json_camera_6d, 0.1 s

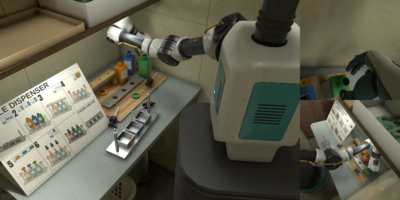R -29 -245 1332, 6 74 67, 93 -28 22, 42, tips 15 18 125, 23 76 126, 6 75 125, -10 40 66, -22 39 60. Base. Camera 808, 0 -77 -63
{"arm": {"position": [-0.029, -0.245, 1.332], "rotation": [-0.350, -0.618, 0.704, 0.935, -0.276, 0.223], "gripper": 0.042, "thumb": [0.015, 0.018, 0.125], "index": [0.023, 0.076, 0.126], "middle": [0.006, 0.075, 0.125], "ring": [-0.010, 0.040, 0.066], "little": [-0.022, 0.039, 0.060]}, "base": [0.000, 0.000, 0.000]}

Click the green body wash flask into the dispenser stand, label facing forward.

{"arm": {"position": [-0.029, -0.244, 1.333], "rotation": [-0.310, -0.614, 0.726, 0.950, -0.228, 0.214], "gripper": 0.042, "thumb": [0.015, 0.018, 0.125], "index": [0.023, 0.076, 0.126], "middle": [0.006, 0.075, 0.125], "ring": [-0.010, 0.040, 0.067], "little": [-0.021, 0.039, 0.059]}, "base": [0.000, 0.000, 0.000]}
